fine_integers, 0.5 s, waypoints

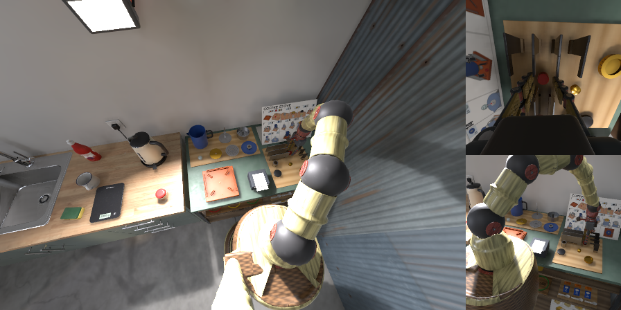R 605 -322 904, -1 0 -100, -98 -18 0, 44. Base. Camera 48 179 1896, 50 -5 -87, -11 -99 0
60469,-32193,90401,24125,-20098,-86,4402,0,0,0

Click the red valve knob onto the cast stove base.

60430,-32133,88341,24135,-20102,-5,4402,2,-1,0
